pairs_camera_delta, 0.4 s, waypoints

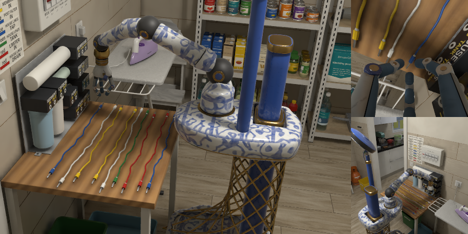R -350 -119 2212, -5 87 49, -97 -15 16, 24, tips 0 -20 147, 17 10 147, -17 10 146. Base. Camera 1075, 4 -88 -48

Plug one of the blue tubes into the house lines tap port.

position x=-28 y=+59 z=+27 rotation rx=+0.7 ry=-1.6 rz=-1.5 grip=+1 thumb thumb_x=+0 thumb_y=+0 thumb_z=+0 index index_x=+0 index_y=+0 index_z=+0 middle middle_x=+0 middle_y=+0 middle_z=+0 | base forward=+0 left=+0 turn_left=+0.0
